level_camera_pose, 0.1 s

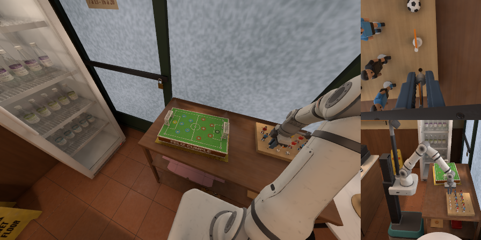R 533 612 377, 0 100 0, -35 0 -94, 13. Base. Camera 679, 0 73 69, 100 0 0
R633653344500600500465500406013 B500500500

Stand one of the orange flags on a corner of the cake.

R630639346500600500465500406011
